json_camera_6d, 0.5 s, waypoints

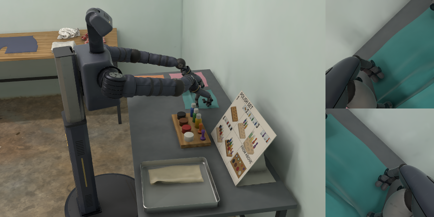R 255 -23 2125, 3 86 51, 97 -16 20, 51, tips 15 12 124, 24 77 126, 6 78 126, -10 40 66, -21 39 59. L 226 -123 2298, 3 86 50, -100 3 1, 48, tips 15 -15 124, 24 -78 126, 6 -77 125, -10 -40 66, -21 -39 59. Base. Camera 1070, -1 -86 -50
{"right": {"position": [0.255, -0.023, 2.125], "rotation": [-0.251, -0.488, 0.836, 0.967, -0.156, 0.200], "gripper": 0.051, "thumb": [0.015, 0.012, 0.124], "index": [0.024, 0.077, 0.126], "middle": [0.006, 0.078, 0.126], "ring": [-0.010, 0.040, 0.066], "little": [-0.021, 0.039, 0.059]}, "left": {"position": [0.226, -0.123, 2.298], "rotation": [0.009, 0.502, -0.865, -0.999, 0.034, 0.009], "gripper": 0.048, "thumb": [0.015, -0.015, 0.124], "index": [0.024, -0.078, 0.126], "middle": [0.006, -0.077, 0.125], "ring": [-0.010, -0.040, 0.066], "little": [-0.021, -0.039, 0.059]}, "base": [0.000, 0.000, 0.000]}

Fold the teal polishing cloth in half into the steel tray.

{"right": {"position": [0.251, -0.018, 2.128], "rotation": [-0.253, -0.485, 0.837, 0.967, -0.157, 0.202], "gripper": 0.057, "thumb": [0.014, 0.006, 0.125], "index": [0.023, 0.078, 0.125], "middle": [0.006, 0.078, 0.126], "ring": [-0.010, 0.040, 0.066], "little": [-0.021, 0.039, 0.059]}, "left": {"position": [0.222, -0.120, 2.301], "rotation": [0.011, 0.502, -0.865, -0.999, 0.033, 0.007], "gripper": 0.053, "thumb": [0.015, -0.010, 0.125], "index": [0.024, -0.078, 0.126], "middle": [0.006, -0.077, 0.125], "ring": [-0.010, -0.040, 0.066], "little": [-0.021, -0.039, 0.060]}, "base": [0.000, 0.000, 0.000]}
